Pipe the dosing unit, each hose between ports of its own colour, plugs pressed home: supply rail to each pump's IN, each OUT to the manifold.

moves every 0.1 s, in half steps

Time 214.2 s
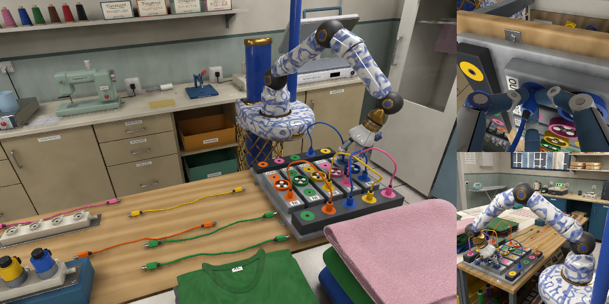C529 R600637470457589513485508401010t500486643i509506642m488506644e590532514

R494524500496500483500
R494524500494500478500
R496526498494502478500
R496526498494502484500i471481472
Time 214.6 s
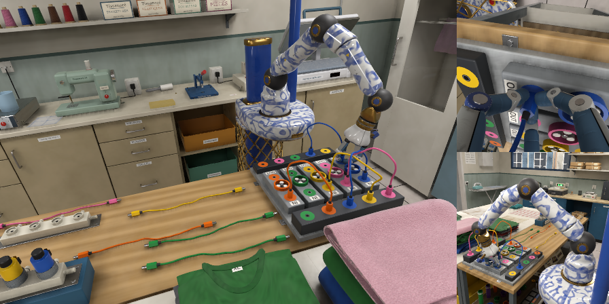C529 R600638471470595510486506401009t500487643i507507641m487505644e584527516

R497526497495500488500
hold
hold
hold
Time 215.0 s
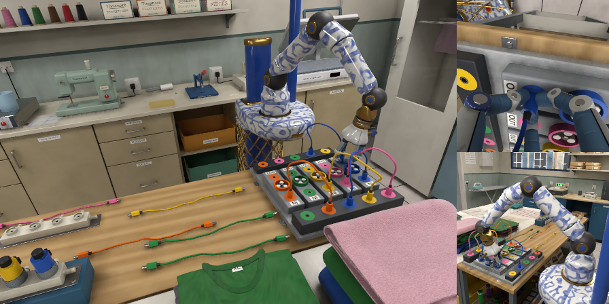C529 R600638471475596508487505401009t500487642i507508641m487505644e582525516

R500524497
R500518497
R500512497
R500504497
R500500497
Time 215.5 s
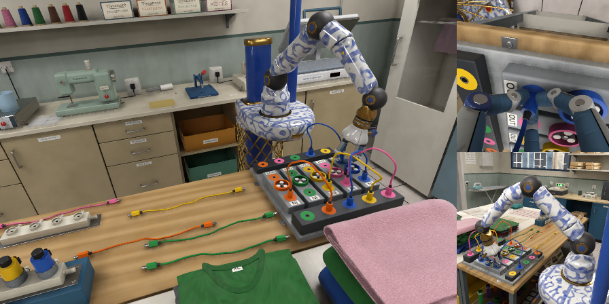C529 R600638471475596508486505401009t500487642i507508642m487505644e582525517

R500498497
R500498497t500528481i470480470m536481467
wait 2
Rt500515492i483488487m521489486
Rt500500499i499500500m501500500
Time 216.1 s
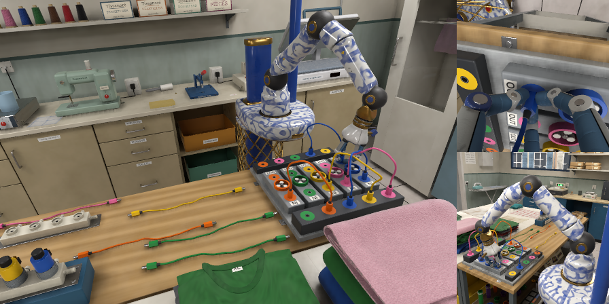C529 R600638471475596508486505401010t500486643i507507643m487505644e582524517

Rt500499500i501500500m500501500
Rt500499500i501501500m500501500
Rt500499500i502501500m500501500
Rt500499499i502501500m499501499
Rt500493501i510504502m494505500
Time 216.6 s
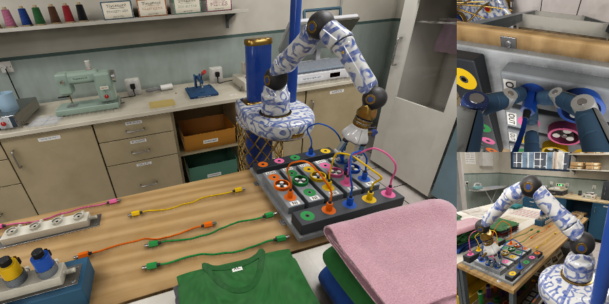C529 R600638470475597508486504401016t500482643i509508642m484507645e582524517

Rt500490502i514505503m493506501
Rt500492503i516506505
Rt500497502i517506505
R502498499i517507505m499501501
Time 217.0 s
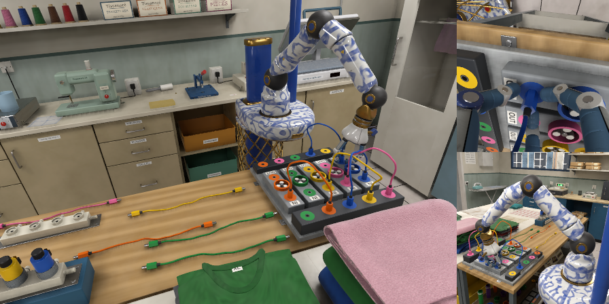C529 R600637470475597508486504401031t500474646i516510643m478512646e582524517

R504490499i518507506
R510476496i516507505
R515460493499500496500i513506504
R522450486497500487500i501501501
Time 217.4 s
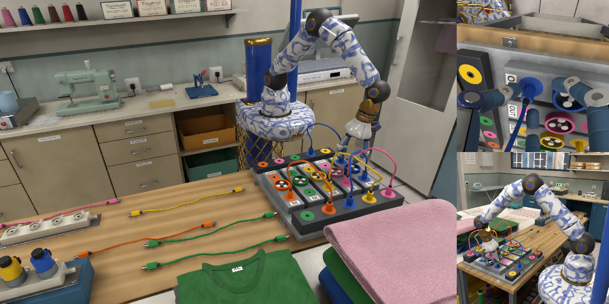C529 R602631469477597507486504401043t500474646i533517649m478513646e581522519

R528448478494500478500i492497499
R532446472492500472500i490496498
R533444471492500472500
R526432478493500477500i496498499
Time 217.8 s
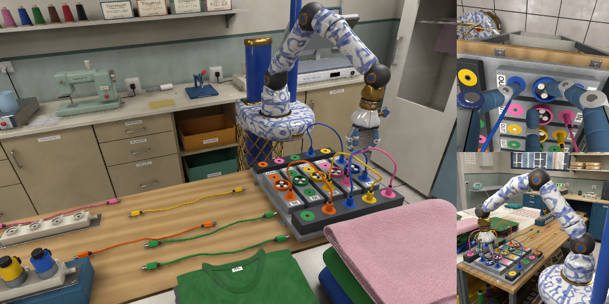C529 R609620464495600502487501401037t500474646i524514647m478513646e575517522

R515414484495500485500
R508402493
R502398499
R500410500500500500500
